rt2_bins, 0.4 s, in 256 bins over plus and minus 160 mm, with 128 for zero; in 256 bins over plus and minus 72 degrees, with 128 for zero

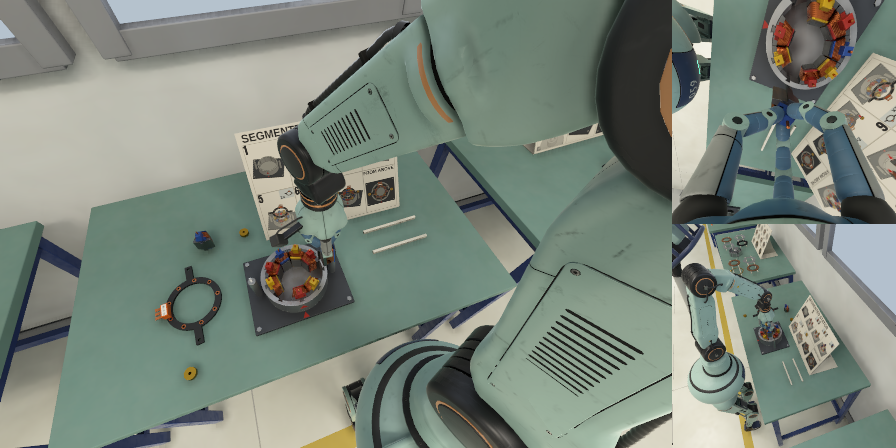R 319 117 199, 1 -1 -100, 99 -12 1, 8, tips 0 -8 145, 12 6 147, -13 6 147. Base. Camera 36 187 698, 53 -18 -83, -32 -95 0

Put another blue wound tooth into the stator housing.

0 114 193 126 128 128 202 255 128 128 128 128 128 128 128 128 128 128 128 128
